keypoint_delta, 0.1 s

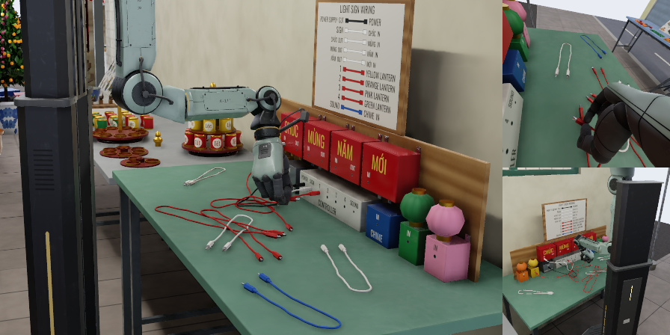R 99 487 1665, 34 93 15, -28 26 -92, 0, tips 23 42 129, 25 64 131, 8 54 75, -14 52 67. Base. Camera 546, 0 23 97, 100 -2 0

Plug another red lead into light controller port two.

R501502504485497528493499527t503519489i504484489r500500500
